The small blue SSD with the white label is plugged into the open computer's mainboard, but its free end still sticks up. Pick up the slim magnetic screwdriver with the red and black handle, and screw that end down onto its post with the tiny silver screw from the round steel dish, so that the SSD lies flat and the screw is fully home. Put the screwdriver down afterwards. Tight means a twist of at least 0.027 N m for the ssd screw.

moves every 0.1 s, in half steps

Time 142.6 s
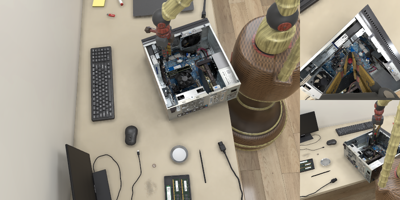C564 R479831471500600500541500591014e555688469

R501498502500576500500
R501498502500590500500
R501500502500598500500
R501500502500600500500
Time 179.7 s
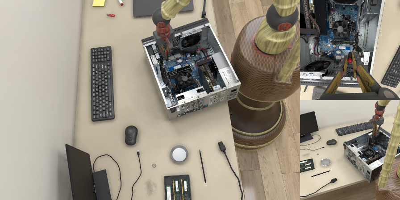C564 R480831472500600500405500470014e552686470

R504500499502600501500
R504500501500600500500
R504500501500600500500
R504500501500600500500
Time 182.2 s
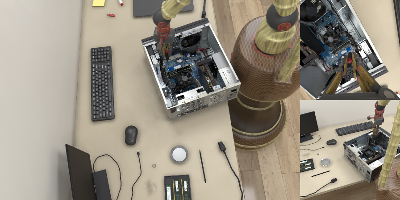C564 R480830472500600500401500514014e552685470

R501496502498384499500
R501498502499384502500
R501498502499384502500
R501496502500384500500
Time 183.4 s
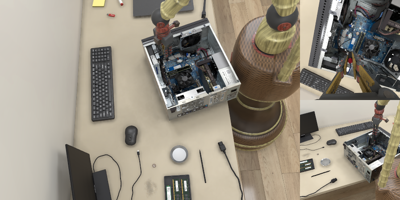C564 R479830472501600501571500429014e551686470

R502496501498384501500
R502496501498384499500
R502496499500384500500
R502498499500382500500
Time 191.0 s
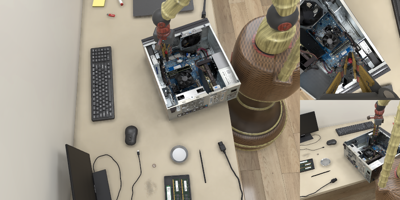C564 R480831472500600500407501537014e551686470

R506506500502570501500
R506506502502570501500
R504506501502566501500
R504506501500558500500
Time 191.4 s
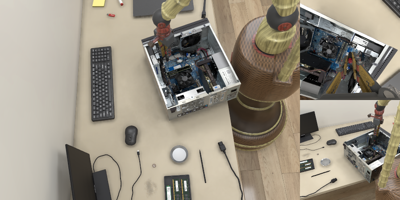C564 R480831471500600500435500576014e551686470

R504506501500544500500
R506506502500526500500
R506506502
hold
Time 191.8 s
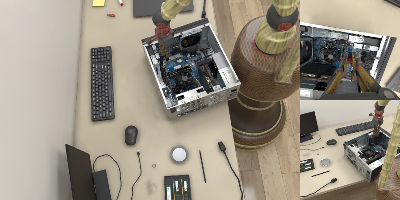C564 R479831471500600500452500588014e551686470

hold
R506502502
R506498502
R506494502
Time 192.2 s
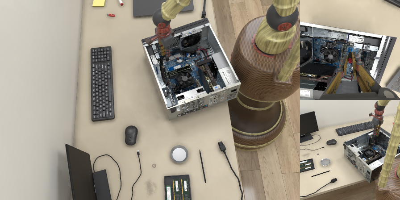C564 R480831471500600500452500588014e551685470

R504490501500500500500
R501490502
R501492502500496500500
R503496503500476500500
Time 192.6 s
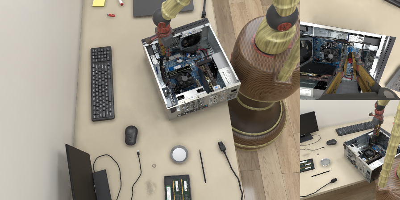C564 R480830471500600500451500587014e552685470

R501496502500452500500
R503498503499422502500
R503496503498400501500
R503496503498390499500
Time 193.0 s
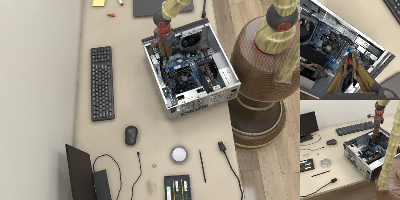C564 R480830472500600500415500553014e552685470

R501496502500388500500
R501498502500388500500
R503498503500388500500
R501496504498388499500
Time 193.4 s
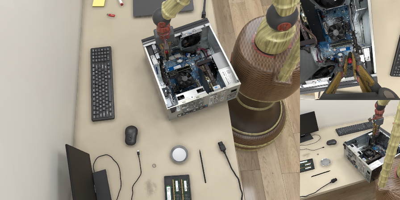C564 R480830472500600500403500476014e552685470

R501496504498388499500
R499496504500388500500
R501498502499388502500
R502498501500388500500
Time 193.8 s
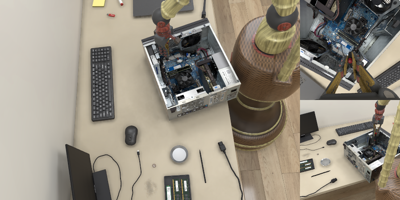C564 R479830472500600500450500413014e552685470

R502498501500388500500
R500496500500388500500
R500496500498388499500
R500496500498388499500
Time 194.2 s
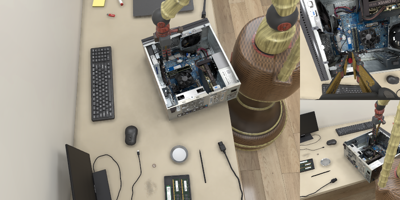C564 R479830472500600500528500404014e551685470

R502498501500388500500
R502498501499388502500
R502498499500388500500
R502496501500388500500
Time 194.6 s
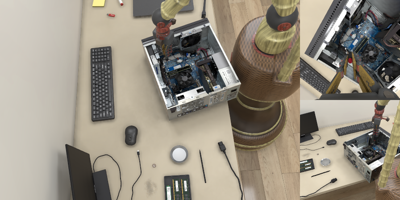C564 R479830472500600500588500453014e551685470

R502496501500388500500
R504496499498388499500
R504496499498388499500
R504498499498386499500
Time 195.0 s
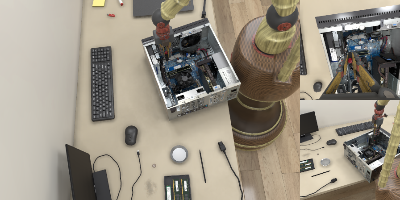C564 R479830471500600500595500531014e551685470

R504498501499388502500
R504498501499390502500
R504496501500398500500
R502496501500430500500
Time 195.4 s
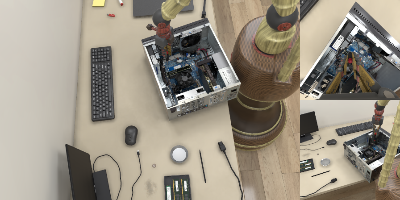C564 R479831471500600500546500589014e552685470

R502496501500464500500
R502496501498486499500
hold
hold
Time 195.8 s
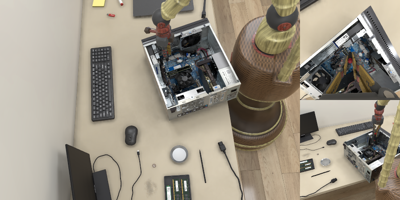C564 R479830471500600500530500595014e551685470

hold
R504498501
R504500501
R502502501
R501502502
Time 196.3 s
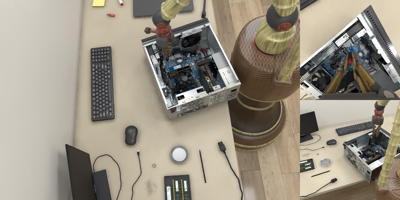C564 R479831471500600500531500595014e551685470

R501500502
hold
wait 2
R504498501
hold
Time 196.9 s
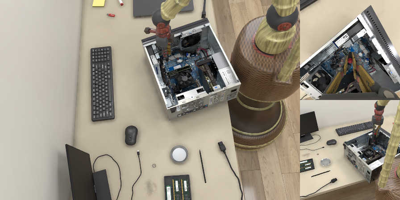C564 R479831471500600500531500595014e551685470

R503496503
R501498502
R501500502
hold
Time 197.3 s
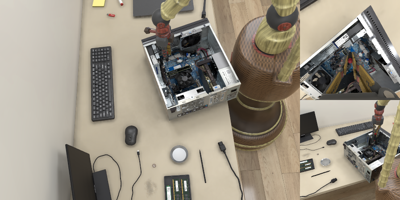C564 R479831471500600500530500595014e551685470

hold
hold
R504502501502506501500
R504504501502514501500
R504506501500524500500
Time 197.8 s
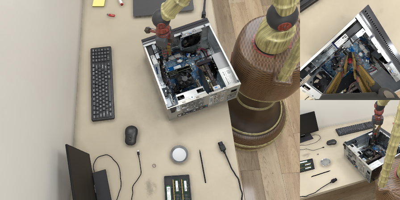C564 R479831471500600500536500593014e551686470

R503508503500532500500
R503510503500542500500
R503510503500554500500
R504510501500560500500
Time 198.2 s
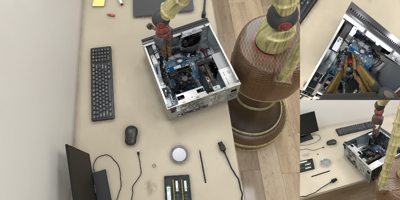C564 R479831471500600500564500577014e550686470

R504510501500564500500
R506508502500564500500
R506506502500566500500
R506506502500566500500
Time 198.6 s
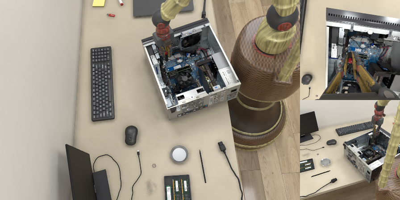C564 R479832471499600500591500540014e550686470

R506506502501564498500
R506506502501564498500
R505506504500564500500
R505506504500564500500
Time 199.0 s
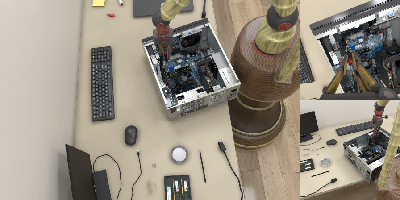C564 R478832472499600500600501497014e550686470

R505506504501564498500
R506506502501564498500
R506506502501564498500
R508506502500562500500
